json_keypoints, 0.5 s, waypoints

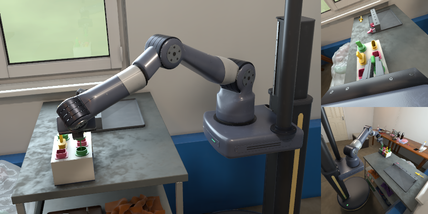R 645 113 178, 0 -81 -59, -100 0 0, 9. Base. Camera 588 1259 683, -17 -92 -36, -98 20 -4
{"arm": {"points": [644.9, 210.4, 248.3, 659.7, 113.5, 177.5, 630.7, 113.4, 177.5]}, "base": [0.0, 0.0, 0.000]}

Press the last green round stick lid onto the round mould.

{"arm": {"points": [644.1, 210.4, 206.5, 654.9, 113.7, 135.6, 634.9, 113.6, 135.5]}}
